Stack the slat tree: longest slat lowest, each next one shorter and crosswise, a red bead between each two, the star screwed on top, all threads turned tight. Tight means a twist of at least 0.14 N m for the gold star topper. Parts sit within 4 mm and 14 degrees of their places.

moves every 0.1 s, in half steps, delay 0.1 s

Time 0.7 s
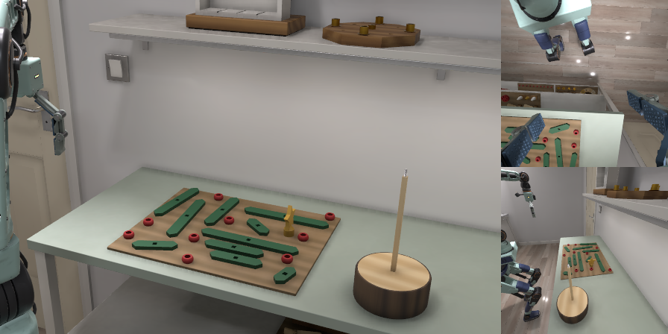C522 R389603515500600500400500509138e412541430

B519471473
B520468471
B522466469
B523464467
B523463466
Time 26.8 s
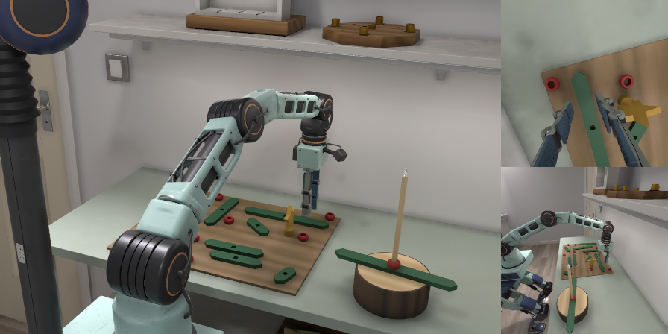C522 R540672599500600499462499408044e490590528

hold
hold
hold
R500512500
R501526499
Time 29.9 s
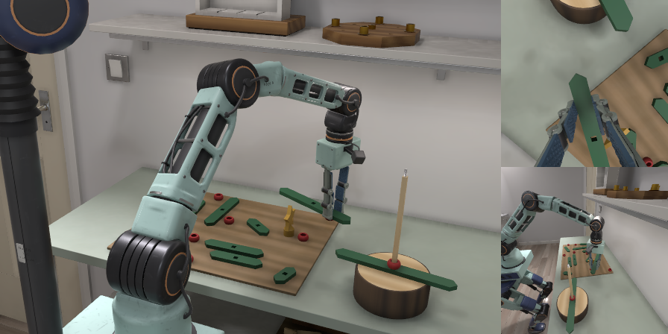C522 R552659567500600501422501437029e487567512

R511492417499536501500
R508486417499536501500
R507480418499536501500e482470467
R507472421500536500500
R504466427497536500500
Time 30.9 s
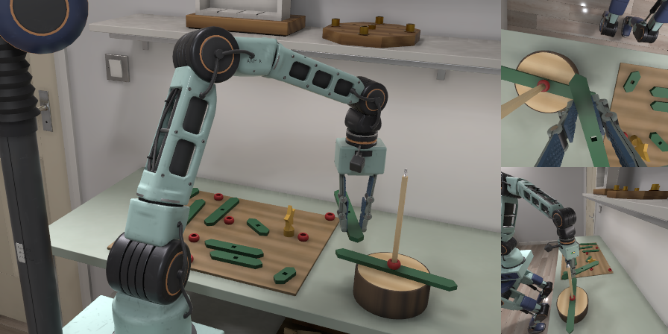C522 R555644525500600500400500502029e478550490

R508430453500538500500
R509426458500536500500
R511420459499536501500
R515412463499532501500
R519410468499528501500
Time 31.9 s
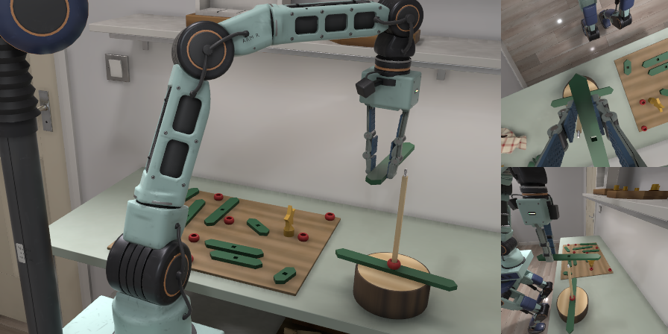C522 R562603505500600500414500551029e479547482

hold
hold
R510500493
R519500488
R523502486
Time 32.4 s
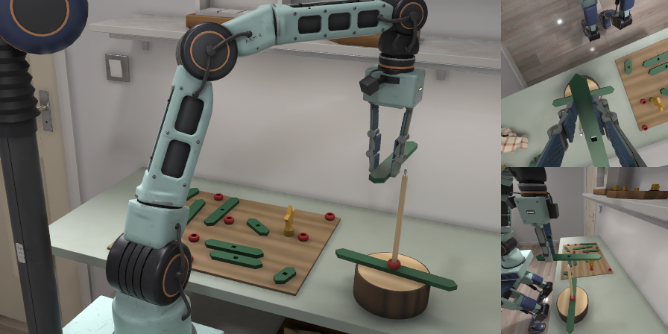C522 R564603504500600500414500551029e481548483

R521504488
R516506493
R509508494
R501514499
R500520500
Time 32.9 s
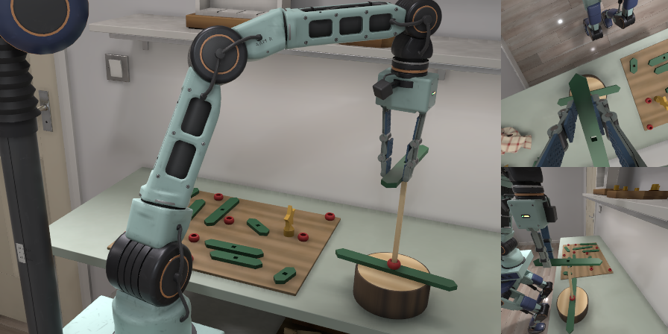C522 R568605502500600500414500551029e483549484

R500522500
R500526500
R500540500
R500556500
R500572500
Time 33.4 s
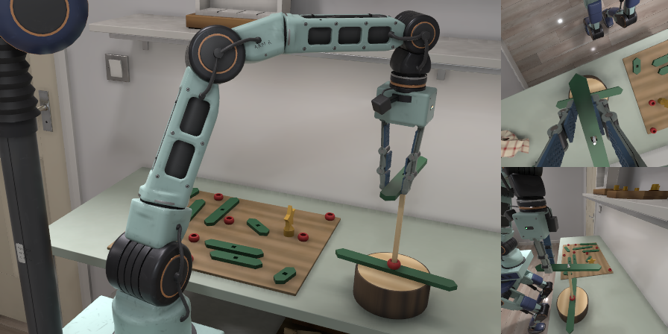C522 R568612502500600500414500551029e483549484

R500586500
R500592500
R500594500
R500594500e510512524
R500592500
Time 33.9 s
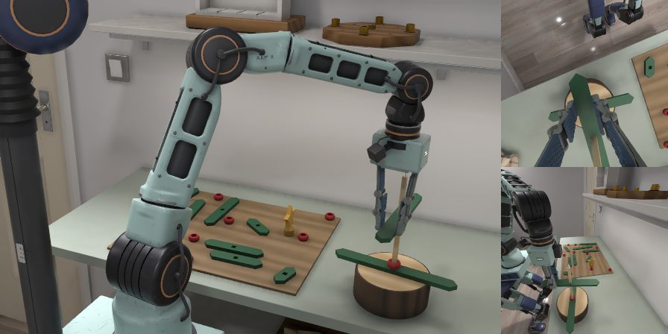C522 R568638502500600500414500551029e484551488

R500588500
R500578500
R500554500
R500530500
R500512500
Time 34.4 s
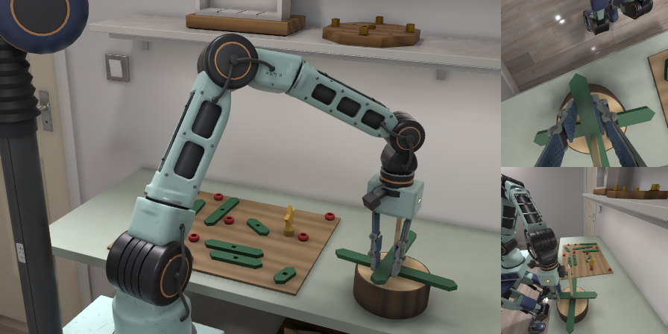C522 R568657502500600500414500551029e488554492

hold
hold
R500500500500502500515
hold
R500500500499500501500
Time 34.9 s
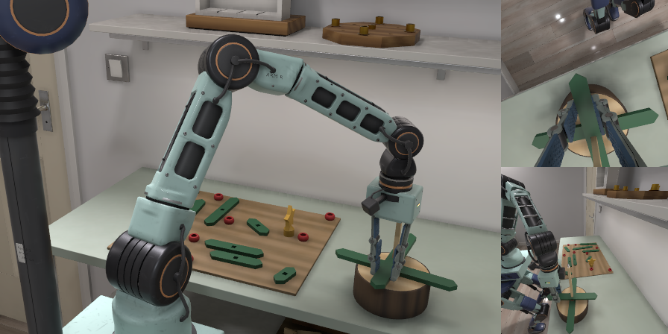C522 R568659502500600500414500551031e488554492

hold
R499492499
R493480496
R480464497501496499500
R462450504504488499500
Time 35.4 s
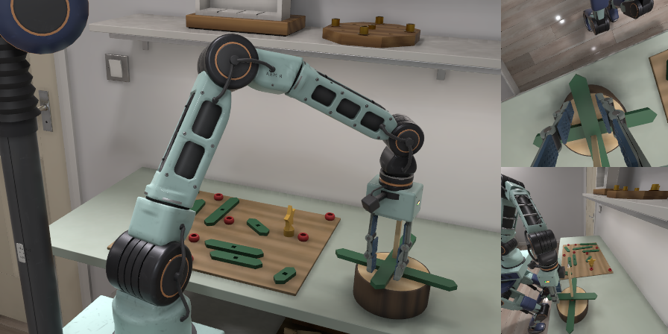C522 R568657502500600500414500551044e487553492

R446452522507482496500
R439468543510474496500
R443486559513468496500
R451498567513466496500
R458504569514466497500
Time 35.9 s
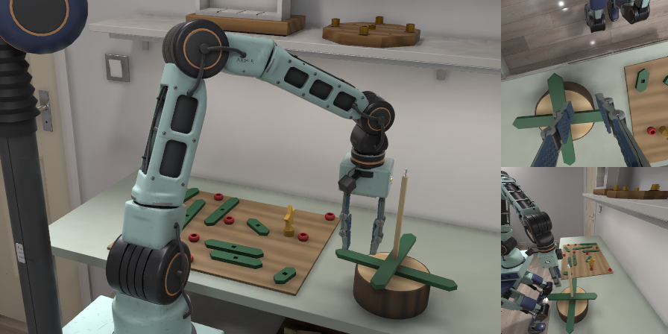C522 R553647512503599510405500530044e473544478

R464510572516466499500
R468512573516466499500
R471514576516466499500
R473516576516466502500
R478518577516464502500e515514536
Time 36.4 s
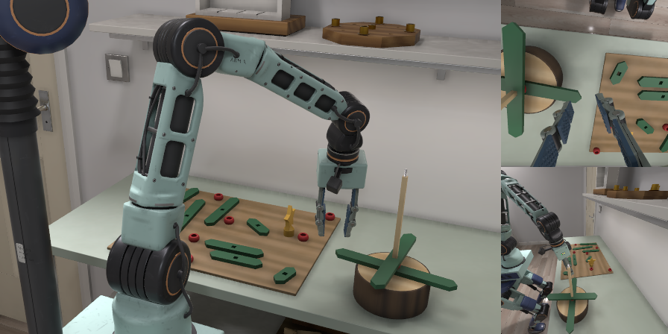C522 R544650532500597523400500498044e474545480

R480518578516464502500
R480520578517466503500
R483522575515466504500
R485524576514466506500
R486526575514468506500
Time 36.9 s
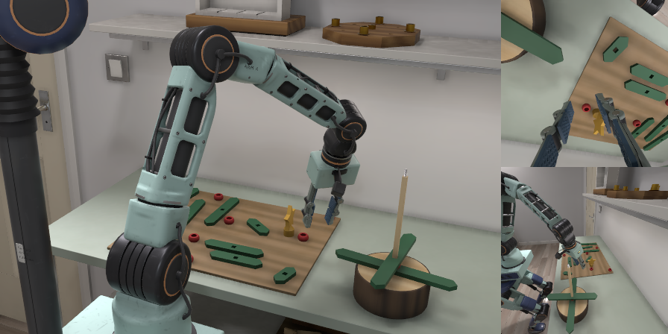C522 R539655551489594533405500468044e479550489

R486530578515466507500
R488538579514470506500
R489552578511476506500
R492552561507484504500
R497542534
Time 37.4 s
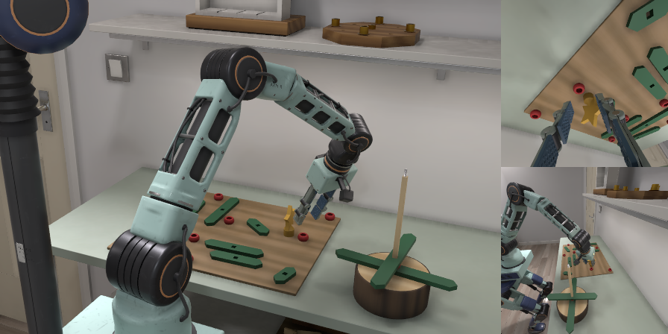C522 R535667574471588538420499440044e493564505

R498526513503500500500
hold
R501502499
hold
hold
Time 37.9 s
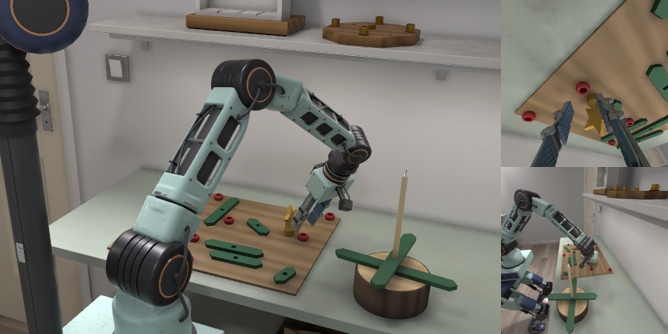C522 R535672577471587539420500439044e494566506

R499512499e497506508
R496526499
R496534499
R500534497
R500524497
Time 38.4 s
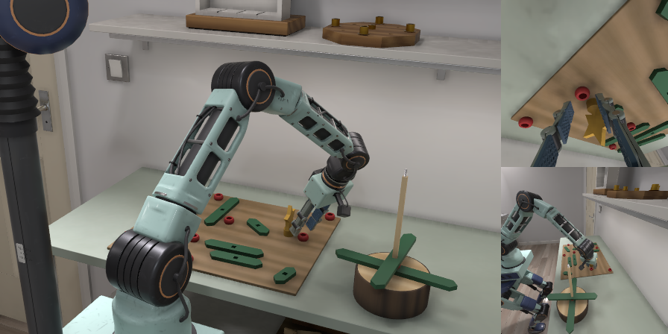C522 R535677576471587539420500439044e495568508

R500512500
hold
hold
R499500501500500500474
hold
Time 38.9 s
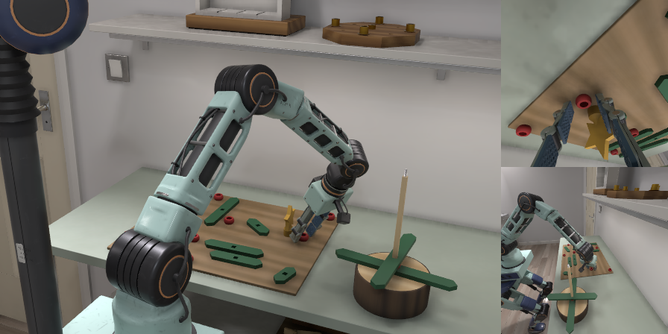C522 R535680576471587539420500439044e496569508

R500500500
hold
hold
hold
hold
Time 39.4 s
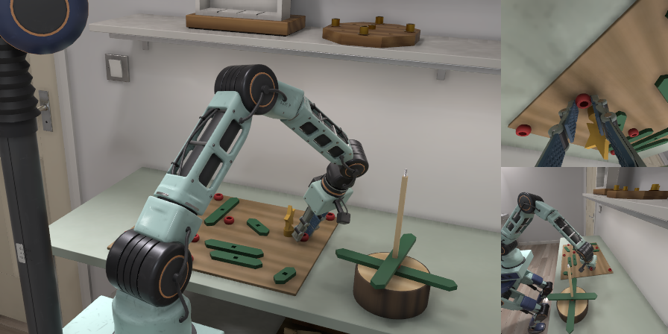C522 R535680576471587539420500439026e496569508

hold
R500486500
R501468499
R507440493
R512420486500504500500
R522406476500508500500
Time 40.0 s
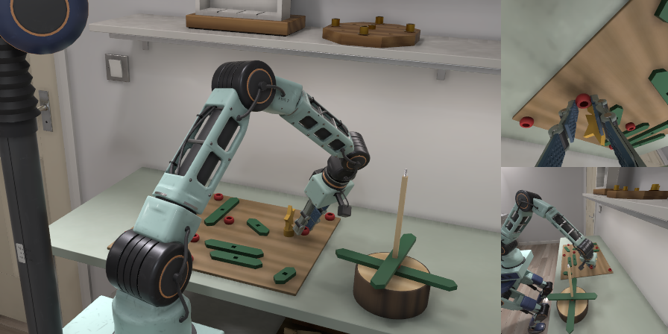C522 R536670575471587539420500440026e493564504

R527404468500512500500
R532408464499514501500
R536412457499516501500e481472466
R539414451500518500500
R539416448500518500500
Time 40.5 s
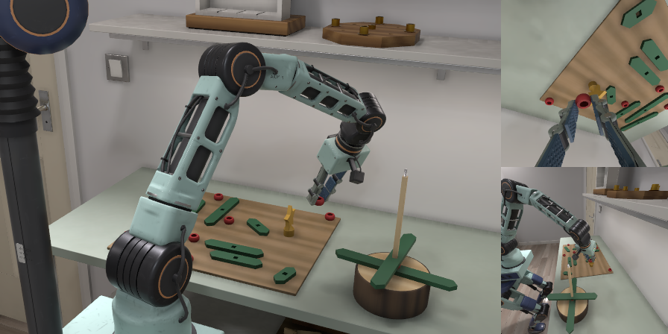C522 R544645565477588542413500451026e488554493

R539420445499516501500
R542424443499516501500
R542426440500518500500
R542428437500518500500
R542430434500518500500
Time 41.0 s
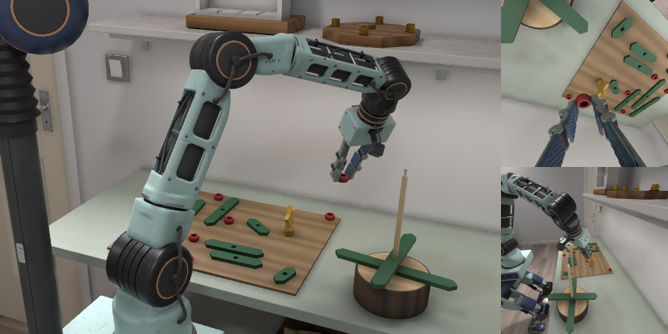C522 R555623549484588546406500467026e485549483

R545432434500518500500
R543436433500516500500
R546440430500516500500
R551444426501514501500
R551452426501510501500
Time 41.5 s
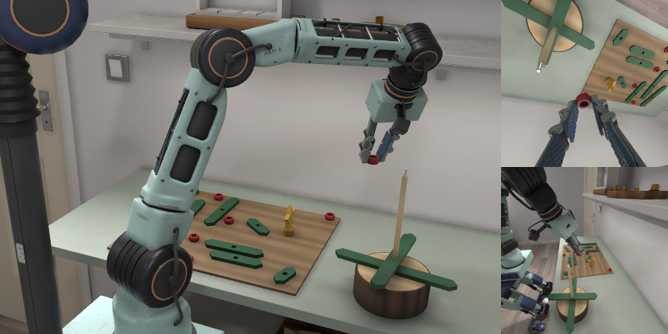C522 R567605530492587548401500483026e488548477

R549472433499506501500
R540492447
R527510468
R513520485
R504514496
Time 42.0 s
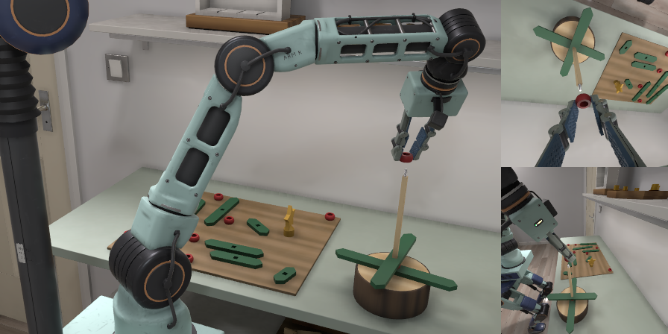C522 R577601516493587548401499486026e495551475

hold
hold
R499508501
R497514500
R497520500e491496506
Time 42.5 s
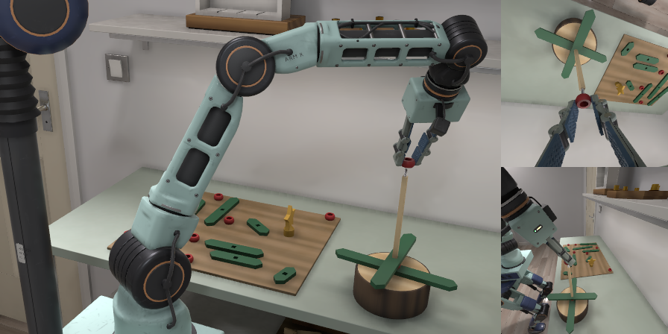C522 R577604516493588548401499486026e495551475

R500526500e493498507
R501532501500502500500e496500504
R500538500e497500503
R500556500e499500504
R500578500e501504507
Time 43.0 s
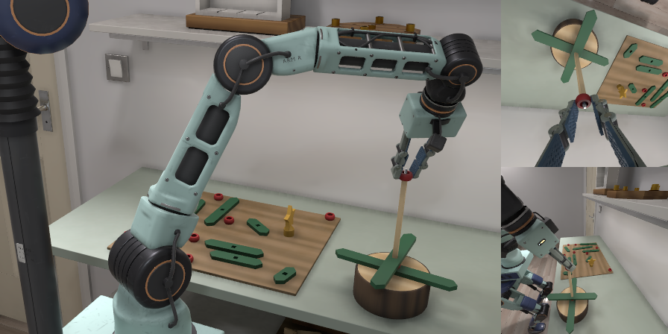C522 R577612516493587548401500487026e494550477

R500594500e507506510
R500598500e511508511
R500598500e515512513
R500600500e520516514
R501594499e522516514
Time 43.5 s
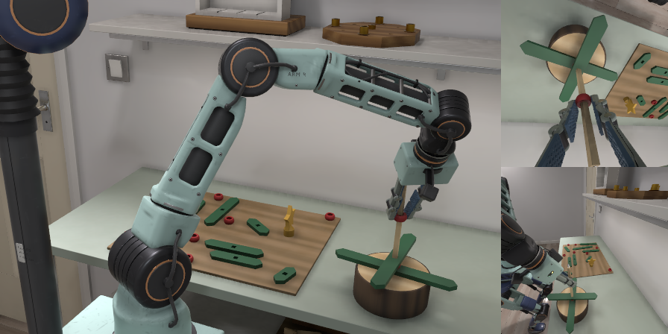C522 R577639516493587548401499487026e498554480

R501584499e521516513
R500560500e515514510
R500536500
R499514499
R500504500
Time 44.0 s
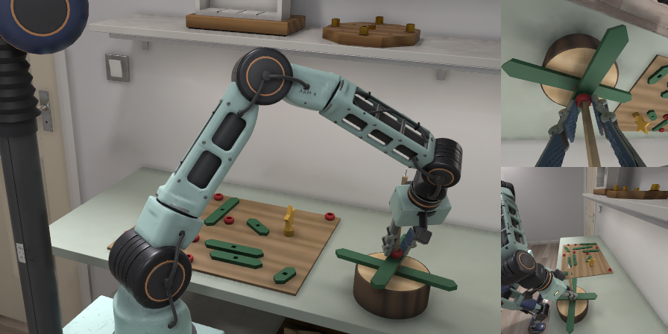C522 R577655516493587548401500487026e502557482

hold
hold
R500502500500500500517
hold
hold
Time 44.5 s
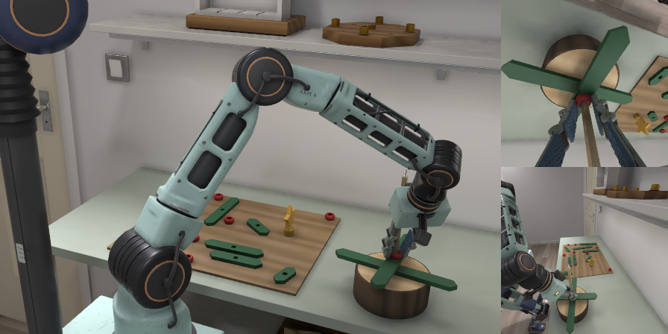C522 R577656516494587548401500487029e502557482

hold
hold
hold
R502496493
R502492479
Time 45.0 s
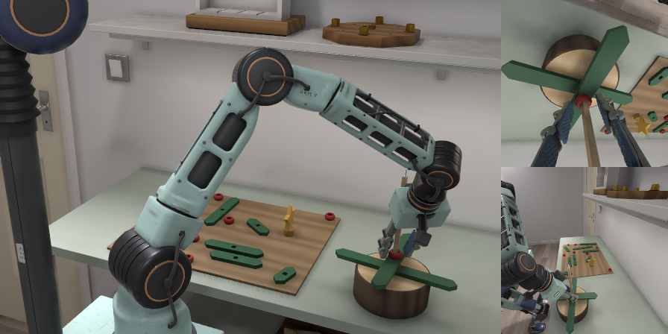C522 R577656516493587548401500487044e502557482

R498486460
R487480446499500499500
R468480450497502500500
R444486471497504500500
R425496500494504500500
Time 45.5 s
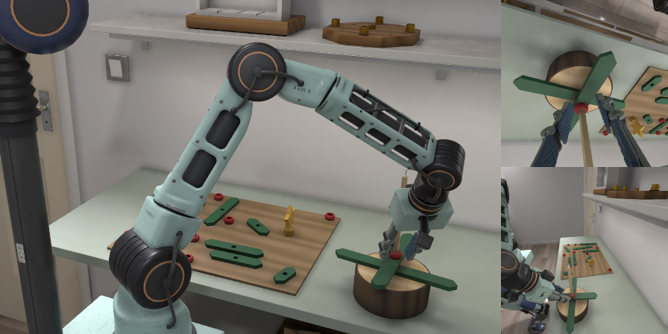C522 R572652505495588547401500488044e495551476

R411500526490506498500
R405506545489508500500
R404508554487510501500
R409510558487510501500
R410508562487510501500
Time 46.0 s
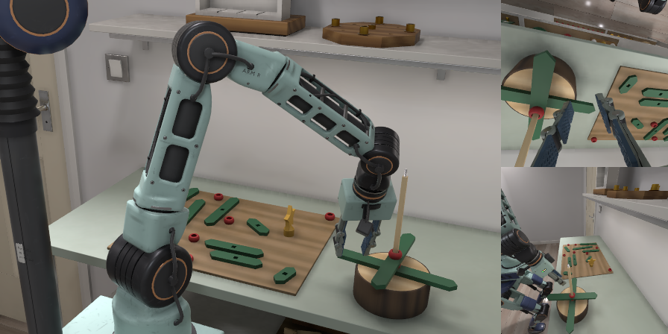C522 R548653515499592539400500496044e474543469

R411510567487510501500
R414510567487510501500
R414510567487510501500
R414510567487510501500
R413510568489510503500
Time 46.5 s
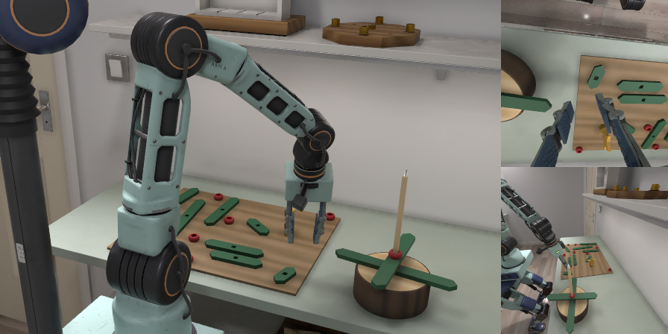C522 R524656533502596528400501505044e466541467

R411510569489512503500
R414510567489512503500
R414510569489510503500
R414512569489510503500
R414512567489512503500e476514559
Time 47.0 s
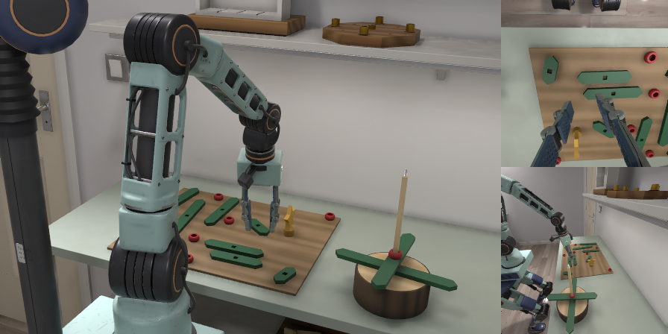C522 R501658552503599516401501515044e462543477

R413512565490512504500
R411512567490510504500
R414512564490510504500
R413514565490508504500
R411516564491508503500
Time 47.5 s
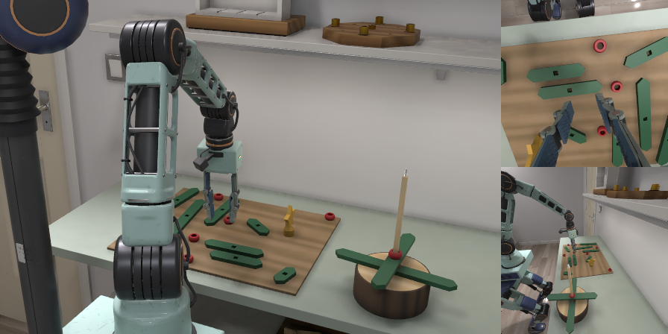C522 R480661568502600506403500525044e456548491

R410520562494506503500
R416524557497504503500
R420530553
R437532539
R460532522501500501500
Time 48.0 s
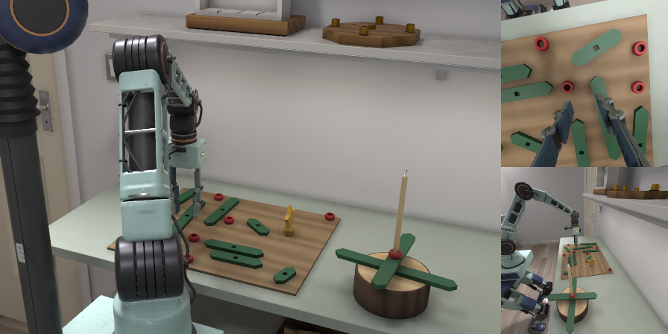C522 R455668586501600500404501530044e447559509

R484522510
R497510503
hold
hold
R500500500
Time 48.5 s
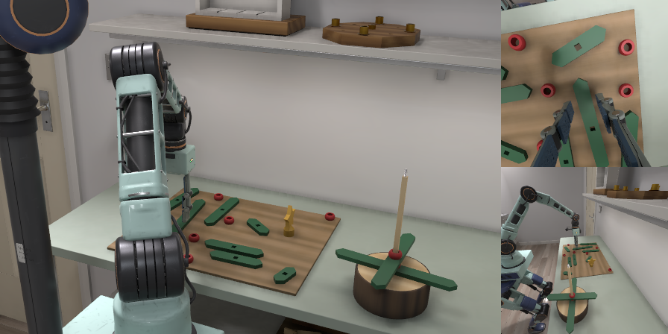C522 R451672588500600500405500530044e446560511

R500508500
R501520501
R501530501
R499536501
R499530501
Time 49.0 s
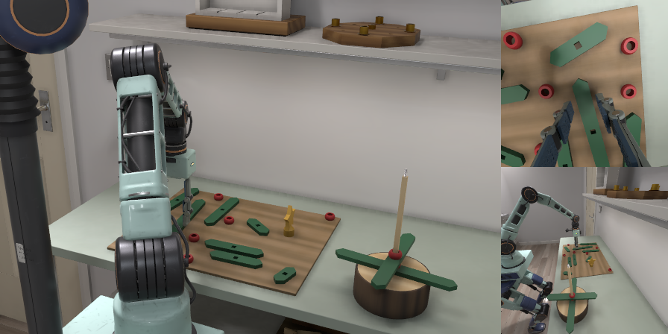C522 R451676588500600500404500530044e446562512

R500516500
hold
R501502499
R500502500500500500476
R500500500
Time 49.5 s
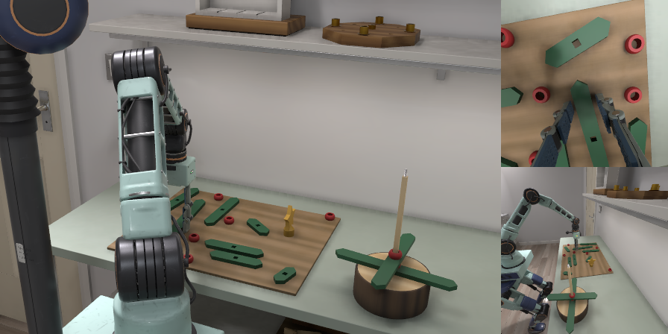C522 R451680588500600500404500530044e446563514

hold
hold
hold
hold
hold
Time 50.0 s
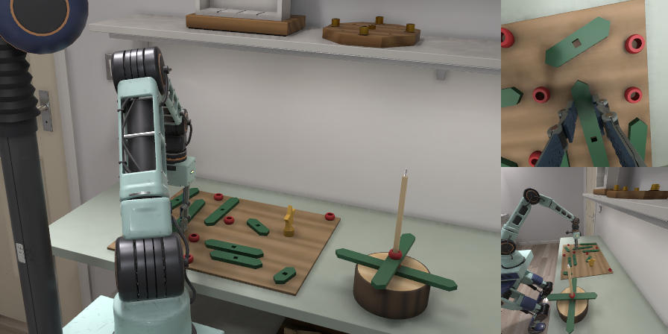C522 R451680588500600500404500530029e446563514

hold
R500486500500502500500
R504468499
R511440495500504500500
R520420489500508500500
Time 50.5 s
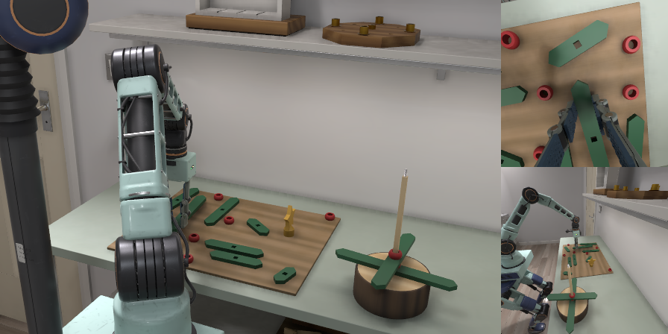C522 R452675588500600500405500531029e446562513

R534410484500516500500
R546410478499524499500
R553416474497530500500
R556424471499534501500
R560432470500536500500
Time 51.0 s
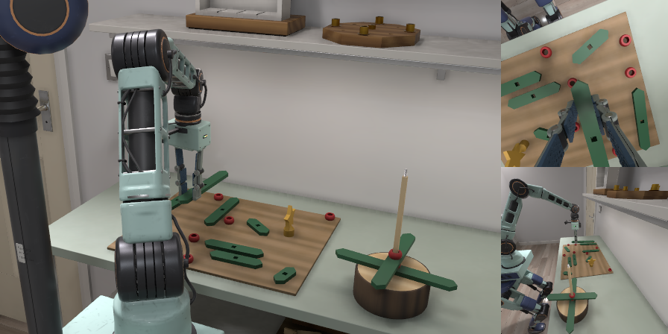C522 R463652582500600500413500550029e450553501

R561436468499538499500e509482466
R563440467499538499500e508484470
R563442467499536501500
R566446464500536500500
R567448466499536499500
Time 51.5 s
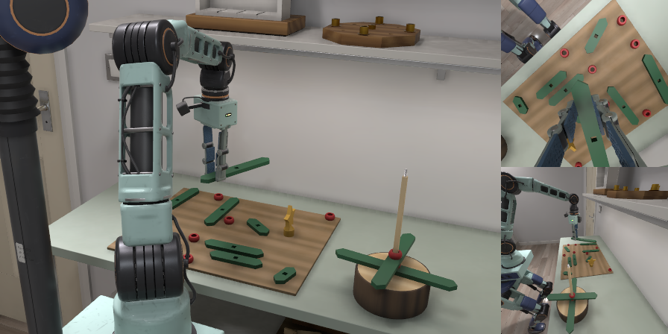C522 R482633572500600501439499579029e455547490

R568450464499536499500
R571452464499536499500
R573452463499536499500
R571454461500536500500
R571456461500536500500
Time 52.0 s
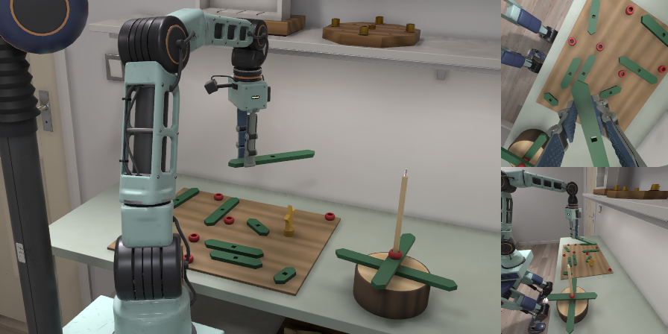C522 R501620562500600501469499595029e459545484

R571458461499536499500
R573460463499536499500
R576462460500538500500
R574464459500536500500
R574464459500536500500
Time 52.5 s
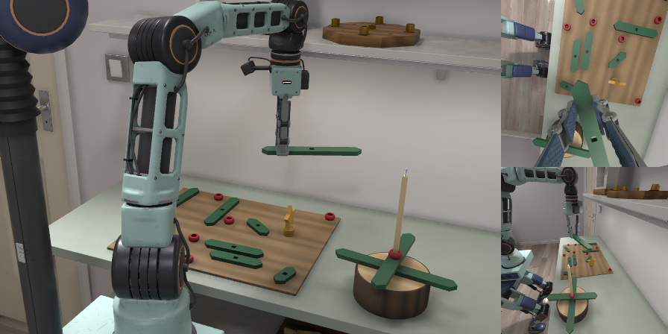C522 R521609550500600501504499600029e464545484

R574468459499536499500
R578470457499536499500
R581472455499536499500
R584476452500536500500
R586480450500530500500
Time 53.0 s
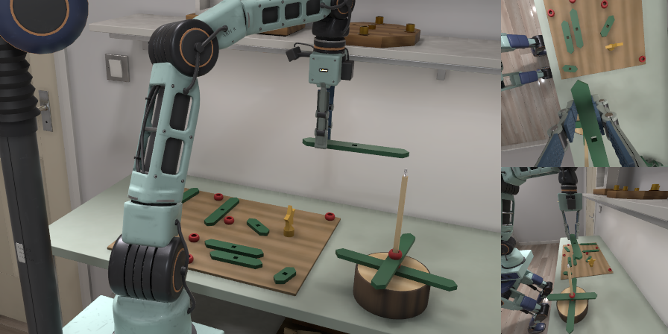C522 R542601538500600500537500593029e472547488

R590486446499526499500
R583500450499518499500e544522522
R569514459500510500500
R544522474
R523524486500502497500
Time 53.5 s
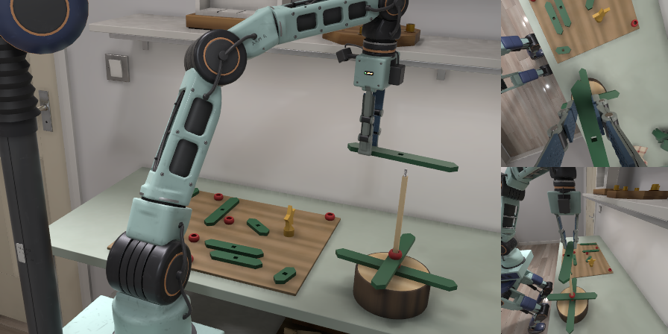C522 R561601526499600500551501586029e482552492

R506516494
hold
hold
hold
R500506500
R500514500
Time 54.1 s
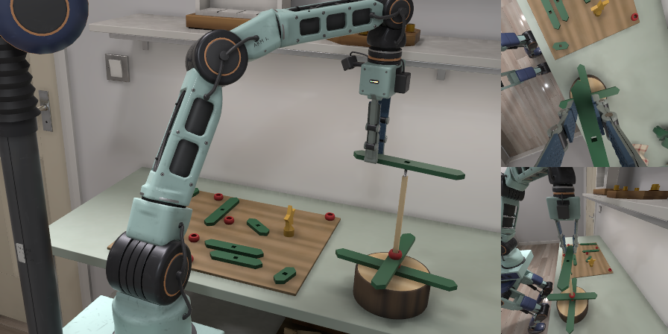C522 R562604525500600500551500586029e483552492

R500522500
R500526500
R500528500
R500536500
R500556500
